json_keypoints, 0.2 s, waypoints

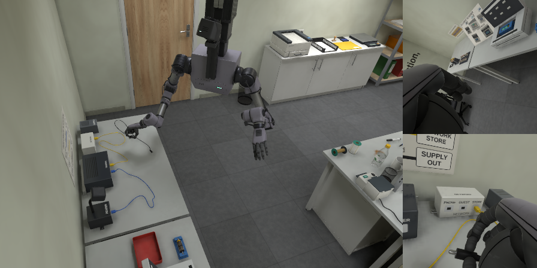R 284 -523 131, 40 -17 -90, -4 -98 17, 1, tips 16 35 108, 22 56 109, 5 46 62, -12 43 56, -28 40 51. L 414 401 426, 14 41 -90, -99 3 -14, 96, tips 15 12 123, 26 -105 124, 5 -106 125, -16 -106 122, -40 -102 103. Base. Camera 1642 374 1535, -74 -19 -65, -30 95 6
{"right": {"points": [236.1, -502.6, 238.9, 284.7, -513.4, 129.2, 283.9, -533.6, 132.7], "thumb": [16.0, 35.2, 107.6], "index": [21.7, 55.7, 109.0], "middle": [5.0, 45.6, 62.2], "ring": [-11.8, 42.7, 55.5], "little": [-27.8, 40.3, 50.8]}, "left": {"points": [397.5, 352.0, 534.7, 356.8, 402.7, 418.3, 471.6, 398.7, 434.2], "thumb": [15.0, 12.0, 123.1], "index": [25.9, -105.4, 124.4], "middle": [5.0, -106.2, 125.3], "ring": [-16.1, -106.3, 121.7], "little": [-39.7, -102.0, 103.2]}, "base": [0.0, 0.0, 0.000]}

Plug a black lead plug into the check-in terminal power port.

{"right": {"points": [238.4, -502.2, 239.2, 286.7, -512.6, 129.3, 286.2, -533.1, 133.0], "thumb": [17.4, 40.8, 104.8], "index": [21.2, 50.3, 105.7], "middle": [5.0, 44.2, 63.5], "ring": [-11.5, 41.6, 57.1], "little": [-27.3, 39.5, 51.4]}, "left": {"points": [399.1, 353.7, 536.0, 358.3, 403.2, 419.1, 473.1, 399.6, 435.1], "thumb": [15.0, 11.9, 123.1]}, "base": [46.5, 17.5, -0.058]}
